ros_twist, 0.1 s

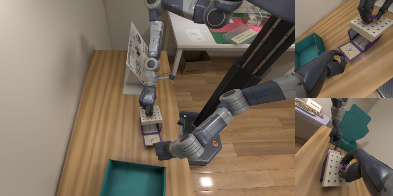R 432 -194 109, 13 22 -97, 79 57 24, 19, tips 15 29 124, 23 63 125, 6 63 125, -10 43 56, -22 41 51. L 488 -5 58, -34 9 -94, -66 69 30, 0, tips 33 -78 95, 25 -110 121, 5 -41 64, -10 -38 59, -22 -38 54. Base. Camera 724 73 788, -40 -41 -82, -76 65 5

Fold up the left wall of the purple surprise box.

right_twist: {linear: {x: 0.000, y: 0.000, z: 0.000}, angular: {x: 0.00, y: 0.00, z: 0.00}}
right_gripper: {position: 0.004}
right_thumb: {thumb_x: 0.000, thumb_y: 0.000, thumb_z: 0.000}
right_index: {index_x: 0.000, index_y: 0.000, index_z: 0.000}
right_middle: {middle_x: 0.000, middle_y: 0.000, middle_z: 0.000}
right_ring: {ring_x: 0.000, ring_y: 0.000, ring_z: 0.000}
right_little: {little_x: 0.000, little_y: 0.000, little_z: 0.000}
left_twist: {linear: {x: -0.015, y: -0.019, z: 0.028}, angular: {x: -0.34, y: 0.25, z: 0.00}}
left_gripper: {position: 0.000}
left_thumb: {thumb_x: 0.000, thumb_y: 0.000, thumb_z: 0.000}
left_index: {index_x: 0.000, index_y: 0.000, index_z: 0.000}
left_middle: {middle_x: 0.000, middle_y: 0.000, middle_z: 0.000}
left_ring: {ring_x: 0.000, ring_y: 0.000, ring_z: 0.000}
left_little: {little_x: 0.000, little_y: 0.000, little_z: 0.000}
cmd_vel: {linear: {x: 0.000, y: 0.000}, angular: {z: 0.00}}
